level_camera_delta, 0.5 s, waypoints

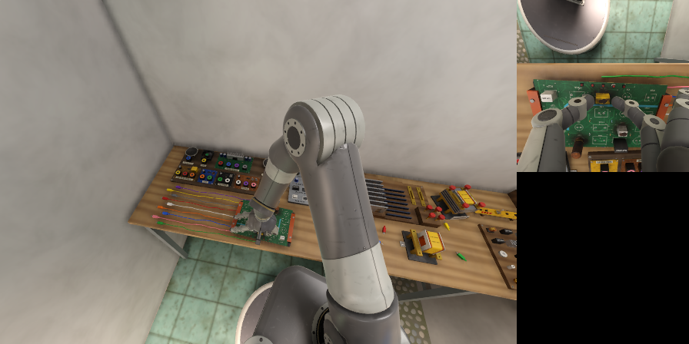R 11 876 319, -3 100 1, -97 -4 24, 30, tips 0 -27 175, 30 123 158, 0 26 178, -30 125 157. Base. Head 26 53. Camera 930, 0 80 59, 100 0 0

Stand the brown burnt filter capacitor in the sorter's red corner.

R501505500500500500494t500504500i500502498m500496500r500500500 B500500500 E499500
